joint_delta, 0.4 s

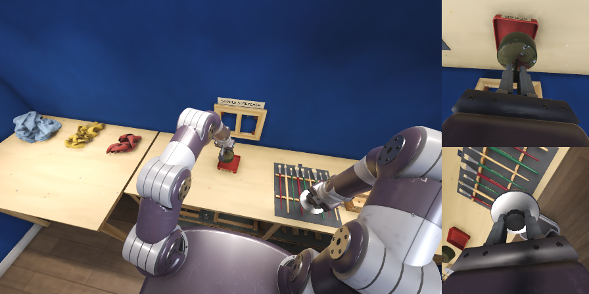R joints 21 11 32 123 -3 0 -146, 361 -305 975, 24 -9 -97, -78 -62 -13, 38. L joints -9 41 29 74 1 14 -1, 593 104 930, 37 -6 -93, 16 99 0, 15. Torso joints 771. Base. Head 12 50. Camera 19 15 1643, 63 14 -77, 21 -98 0

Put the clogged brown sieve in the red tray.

R501510484511492495506462 L503537517487492455508485 B500500500
